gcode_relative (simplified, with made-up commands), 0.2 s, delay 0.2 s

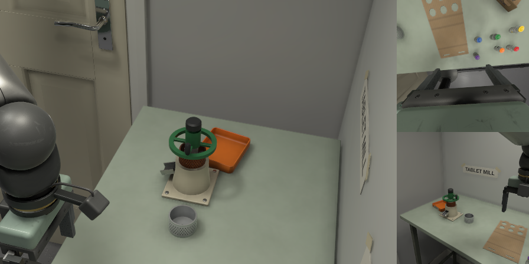R 473 -336 208, 0 0 -100, 0 -100 0, 110. Camera 770 -739 806, -17 77 -62, 97 25 4

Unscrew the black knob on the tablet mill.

G91 G1 X3.2 Y14.2 Z2.1 A0.0 B0.0 C-3.0 S65.9
